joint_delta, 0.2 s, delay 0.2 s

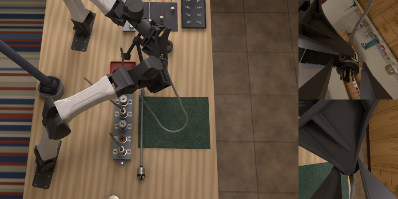R joints 38 23 63 48 84 103, 445 84 1067, 49 53 -69, 69 25 68, 30. L joints 15 -13 133 -31 67 45, 440 98 1064, 78 -62 2, 45 55 -70, 45. Camera 523 -541 2390, -7 34 -94, 98 19 0

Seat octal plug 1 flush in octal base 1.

R500500500500500500490 L500503500493500503475
